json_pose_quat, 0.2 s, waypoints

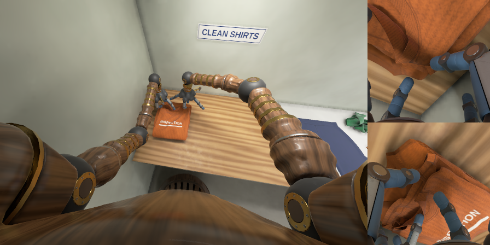R 761 38 930, -1 1 -100, -97 26 1, 39, tips 0 -33 178, 145 0 158, 0 25 177, -145 0 158. L 761 254 901, 0 -4 -100, -96 30 -1, 51, tips 0 16 167, 115 0 177, 0 -54 179, -116 0 177. Base. Head 5 60. Camera 106 7 1770, 49 4 -87, 9 -100 0
{"right": {"position": [0.761, 0.038, 0.930], "rotation": [0.001, -0.608, 0.794, 0.007], "gripper": 0.039, "thumb": [0.000, -0.033, 0.178], "index": [0.145, 0.000, 0.158], "middle": [0.000, 0.025, 0.177], "ring": [-0.145, 0.000, 0.158]}, "left": {"position": [0.761, 0.254, 0.901], "rotation": [0.011, 0.593, -0.805, 0.014], "gripper": 0.051, "thumb": [0.000, 0.016, 0.167], "index": [0.115, 0.000, 0.177], "middle": [0.000, -0.054, 0.179], "ring": [-0.116, 0.000, 0.177]}, "base": [0.000, 0.000, 0.000], "head": [0.086, 1.047]}

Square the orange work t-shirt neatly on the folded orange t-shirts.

{"right": {"position": [0.760, 0.048, 0.927], "rotation": [0.002, -0.564, 0.824, 0.058], "gripper": 0.034, "thumb": [0.000, -0.028, 0.177], "index": [0.146, 0.000, 0.158], "middle": [0.000, 0.024, 0.177], "ring": [-0.145, 0.000, 0.157]}, "left": {"position": [0.762, 0.254, 0.901], "rotation": [0.007, 0.593, -0.805, 0.021], "thumb": [0.000, 0.017, 0.168], "index": [0.116, 0.000, 0.177], "middle": [0.000, -0.055, 0.179], "ring": [-0.115, 0.000, 0.178]}}
